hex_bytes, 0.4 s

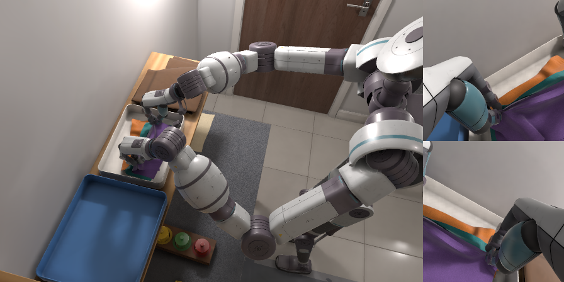R -185 1119 886, -16 99 -3, -96 -15 23, 0, tips 21 42 153, 29 57 153, 7 56 152. L -230 1117 704, -14 98 10, 96 16 -23, 0, tips 21 -42 152, 29 -58 153, 6 -56 151. Base. Camera 1522, 3 82 58, 100 -4 0

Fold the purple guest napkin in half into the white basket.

7F8864876800800800FFF8008008008008008008008008007F77978797E18097FCFFF800800800800800800800800800800800800
